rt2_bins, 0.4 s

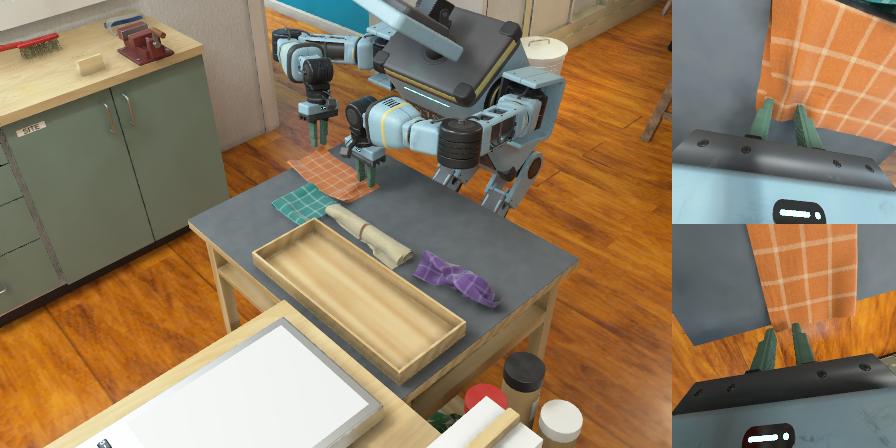R 399 -221 885, 19 13 -97, 98 -1 19, 23. L 415 3 865, -1 0 -100, -1 -100 0, 31. Base. Camera 1408 1125 1890, -48 -62 -62, -76 65 -6

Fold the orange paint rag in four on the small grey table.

0 123 120 140 145 138 122 198 127 131 142 127 128 128 184 128 128 128
